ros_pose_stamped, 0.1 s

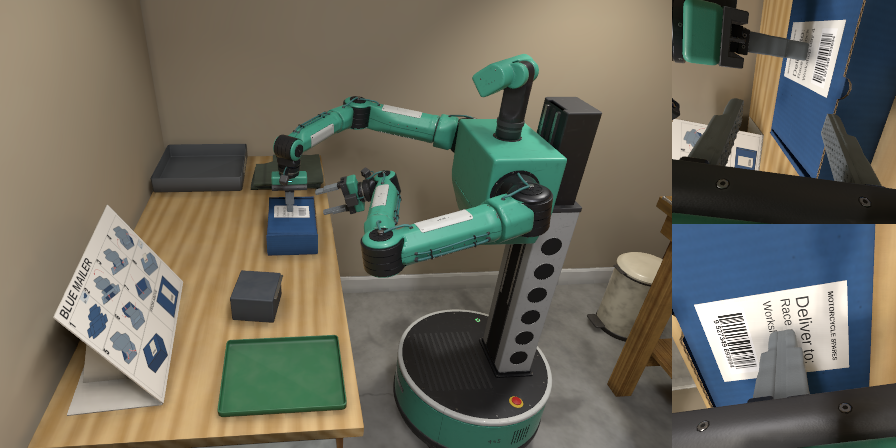R 686 -108 88, 0 0 -100, 100 2 0, 0. L 580 -56 136, 93 -16 -34, -34 0 -94, 65. Base. Camera 663 1304 880, -8 -85 -52, -100 8 2
right_pose: {position: {x: 0.6862, y: -0.1081, z: 0.0881}, orientation: {x: 0.700, y: 0.714, z: 0.002, w: 0.000}}
right_gripper: {position: 0.0000}
left_pose: {position: {x: 0.5804, y: -0.0559, z: 0.1360}, orientation: {x: -0.545, y: 0.609, z: -0.450, w: 0.360}}
left_gripper: {position: 0.0653}
base: {forward: 0.0000, left: 0.0000, turn_left: 0.000}

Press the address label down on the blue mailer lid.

right_pose: {position: {x: 0.6855, y: -0.1071, z: 0.0820}, orientation: {x: 0.700, y: 0.714, z: 0.000, w: -0.002}}
right_gripper: {position: 0.0004}
left_pose: {position: {x: 0.5855, y: -0.0197, z: 0.1512}, orientation: {x: -0.579, y: 0.633, z: -0.409, w: 0.312}}
left_gripper: {position: 0.0739}
